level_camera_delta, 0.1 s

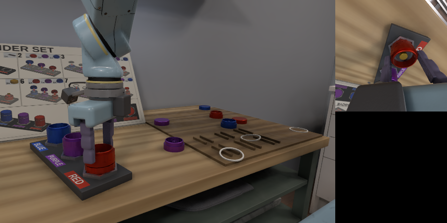R -111 150 386, -1 100 -1, -23 -1 -97, 51. Base. Camera 206, 1 21 98, 100 -2 0

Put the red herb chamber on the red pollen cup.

R513505499502555498491 B500500500
